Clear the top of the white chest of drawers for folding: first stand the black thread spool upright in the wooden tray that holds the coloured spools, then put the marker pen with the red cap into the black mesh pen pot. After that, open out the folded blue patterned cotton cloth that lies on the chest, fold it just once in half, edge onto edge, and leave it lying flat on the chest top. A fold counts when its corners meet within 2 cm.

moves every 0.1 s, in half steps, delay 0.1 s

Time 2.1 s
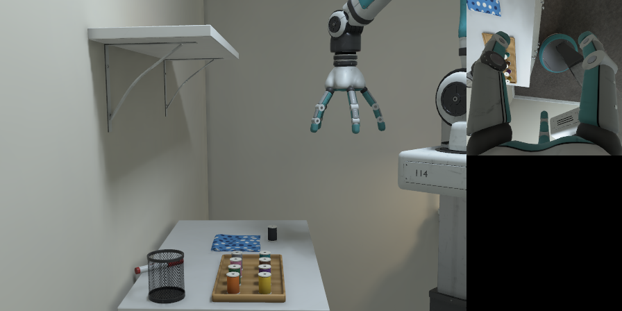C507 R571525610500600500565500424158t500410647i585472647m553573647r447573647l415472647e620418533

hold
R498504500
R499514498e500516500
R500530498e500532498
R500542498e500542500
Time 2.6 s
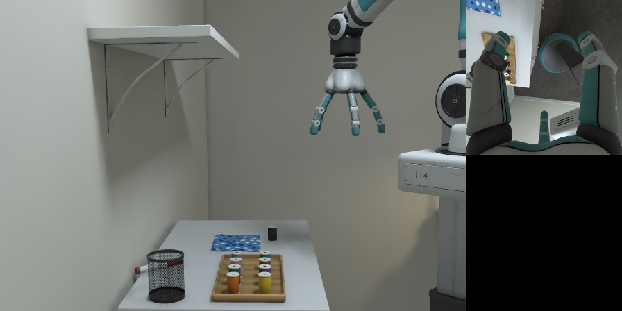C507 R571528609500600500565500424158t500410647i585472647m553573647r447573647l415472647e620419533

R498552500e497542505
R498548500e497542503
R498544500e500542502
R500540500e500542500
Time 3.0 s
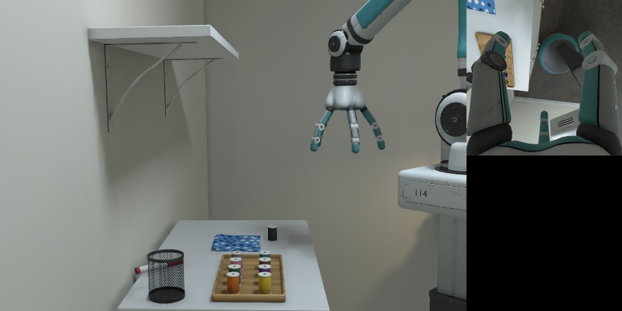C507 R571537609500600500565500424158t500410647i585472647m553573647r447573647l415472647e620428533

R500538500e500542498
R500538500e500542498
R499540498e500542500
R499542498e500542500
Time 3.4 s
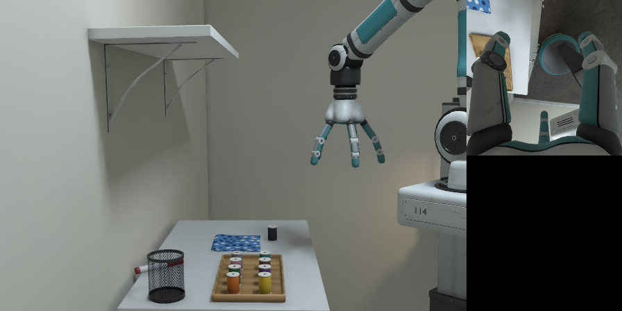C507 R571547610500600500565500424158t500410647i585472647m553573647r447573647l415472647e620437533

R498536500e500542498
R500524500e503540495
R500510500
hold
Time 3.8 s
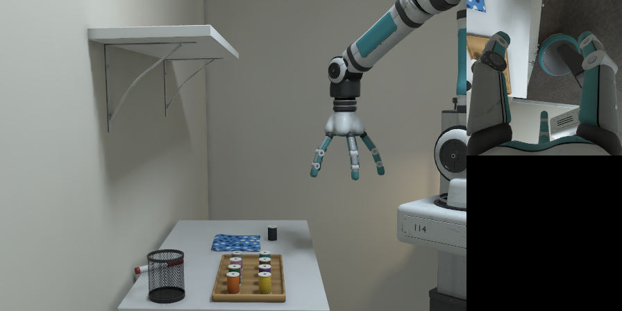C507 R571553610500600500565500424158t500410647i585472647m553573647r447573647l415472647e620446533

hold
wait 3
Ri505499498l495499498
Ri513496493l487496493
Ri519494489l481494489
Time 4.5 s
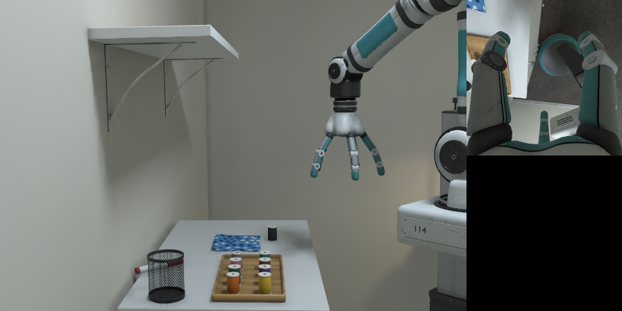C507 R571553610500600500565500424158t500410647i586472646m553573647r447573647l414472646e620447533

Ri518494488l482494488
Ri513496491l487496491
Ri509497493l491497493
Ri506498495l494498495
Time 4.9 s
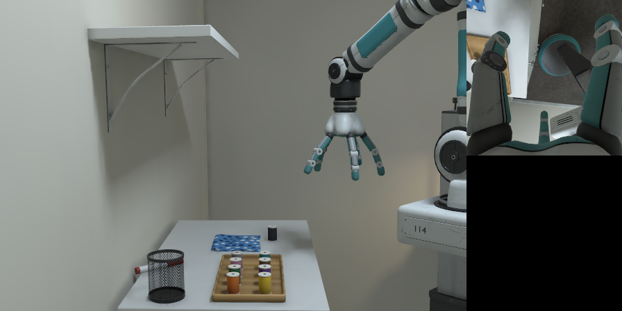C507 R571553610500600500565500424158t500410647i605466635m553573647r447573647l395466635e620447533

Ri505498496l495498496
R498500501t500502500m499499500r501499500
R489498514500494500500t500505500m497496500r503496500
R477496529500486502500t500508500m495493500r505493500
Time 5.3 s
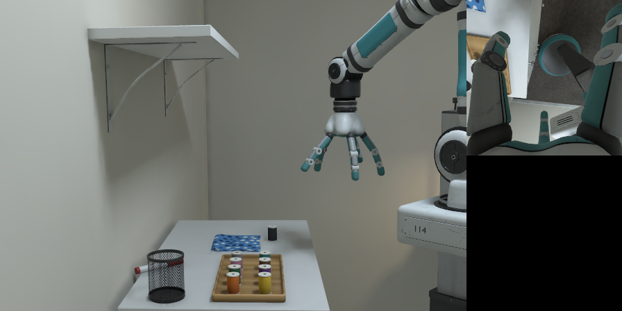C507 R571553610500600500565500424158t500410647i612464630m553573647r447573647l388464630e620447533

R462496551501478502500t500510500m494492500r506492500
R452498567501472502500t500510500m494491500r506491500
R445502578501466504500t500508500m494491500r506491500
R445506579501464504500t500506500m494491500r506491500
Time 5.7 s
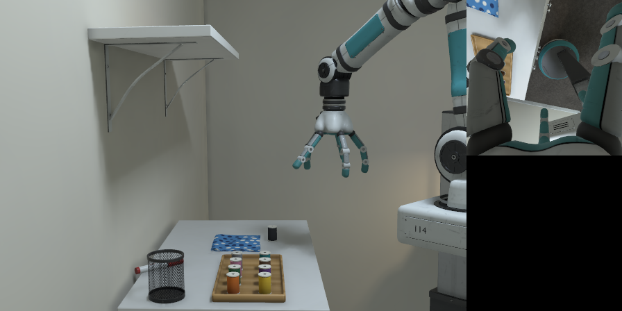C507 R565553618499600500574501432144t500420647i613463629m547565647r453565647l387463629e614447542

R445510579503466505500t500505500m494491500r506491500
R445516578503466505500t500506500m493491500r507491500
R445520576503464505500t500507500m493491500r507491500
R447524576503464505500t500508500m493491500r507491500
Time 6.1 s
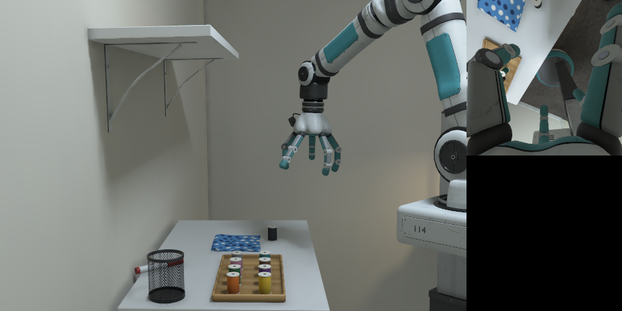C507 R551555637496600500590504457119t500429647i613463629m539553647r461553647l387463629e604452558

R448528574505466505500t500508500m493491500r507491500
R451532571505466505500t500508500m493491500r507491500
R452538567505466505500t500508500m493490500r507490500
R454546563505466505500t500508500m493490500r507490500
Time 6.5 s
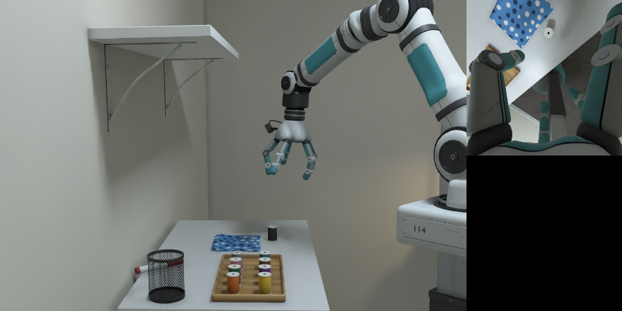C507 R539561653493600500598507482095t500439647i613463629m531543647r469543647l387463629e594460573

R463554551505472503500t500509500m493490500r507490500
R473558537503478503500t500510500m496495500r504495500
R482560523503486503500t500511500m496495500r503495500
R491562514503492503500t500511500r502497500
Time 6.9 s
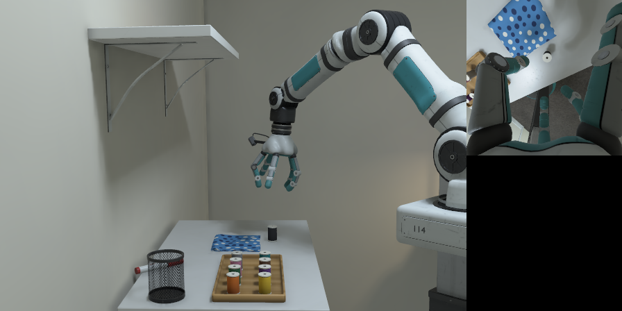C507 R531573665491600500600509503071t500449647i613463629m523532647r477532647l387463629e587471585

R495562505502496500500t500511500
R498562501t500508497i499500501m495493497r505493497l501500501
R499562498t500502500i500500499m500499500r501499500l500500499
R501560496t500502500
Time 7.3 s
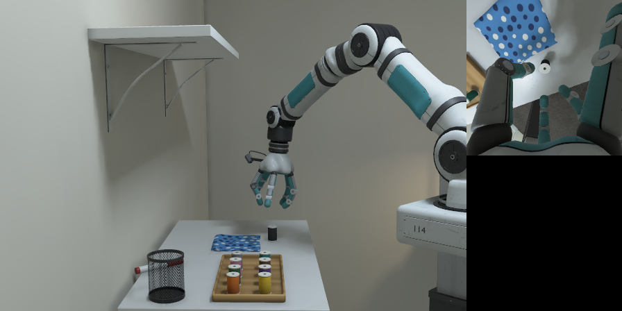C507 R529587667490600500599510508057t500462647i613463629m521529647r479529647l387463629e584477590

R501550496
R500538498i502500498l498500498
R500520498i502499498l498499498
Ri502499498l498499498
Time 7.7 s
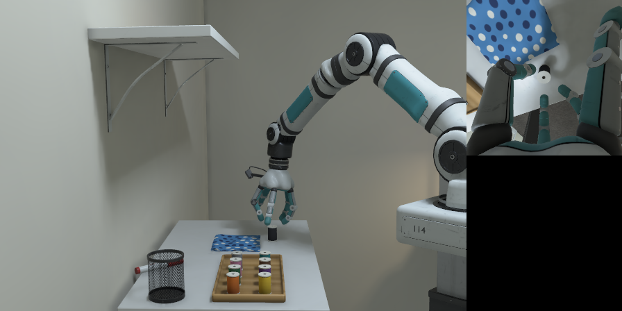C507 R529598667490600500599510507055t500464647i609464632m521528647r479528647l391464632e582482593

hold
Ri504499496l496499496
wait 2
R501498496
R501496496
hold
